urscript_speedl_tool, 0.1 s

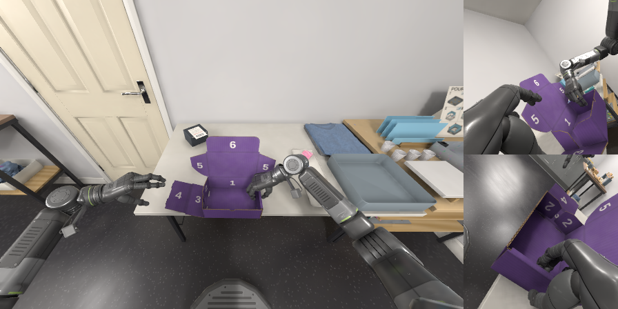R 115 580 363, -1 100 3, -100 -2 2, 26, tips 15 26 124, 23 67 125, 6 67 125, -10 40 62, -22 39 59. L -270 461 301, 70 67 26, -62 74 -24, 96, tips 15 12 123, 24 -104 125, 6 -106 125, -10 -40 66, -21 -39 60. Base. Head 0 41. Camera 1409, 0 68 73, 100 0 0

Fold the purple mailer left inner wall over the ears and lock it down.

speedl(in_tool([0.000, 0.000, 0.000, 0.00, 0.00, 0.00]), a=5) # right
rq_move(186) # right
set_thumb([0.000, 0.000, 0.000]) # right
set_index([0.000, 0.000, 0.000]) # right
set_middle([0.000, 0.000, 0.000]) # right
set_ring([-0.007, 0.000, 0.015]) # right
set_little([0.000, 0.000, 0.000]) # right
speedl(in_tool([0.000, 0.000, 0.000, 0.00, 0.00, 0.00]), a=5) # left
rq_move(0) # left
set_thumb([0.000, 0.000, 0.000]) # left
set_index([0.000, 0.000, 0.000]) # left
set_middle([0.000, 0.000, 0.000]) # left
set_ring([0.000, 0.000, 0.000]) # left
set_little([0.000, 0.000, 0.000]) # left
set_base([0.000, 0.000, 0.00])
set_head([0.00, 0.00])
